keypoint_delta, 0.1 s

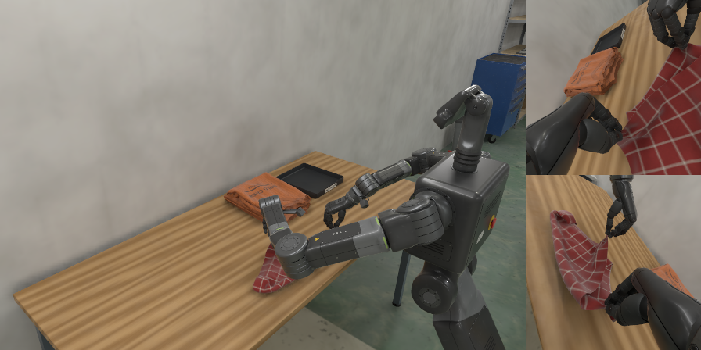R 289 887 1376, -5 100 0, -99 -5 10, 0, tips 14 41 124, 21 50 126, 4 48 125, -13 47 121, -28 49 109. L 68 884 1316, 1 100 5, -13 5 -99, 0, tips 15 -37 125, 21 -50 126, 5 -48 125, -13 -47 121, -28 -49 110. Base. Camera 992, 1 43 90, 100 -2 0

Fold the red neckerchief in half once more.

R500498502500499500500499501t507539478i497477488m501488493r500500500l500500500 L500498499499500500498500500t506461478i497524488m500510494l500500500 B500500500
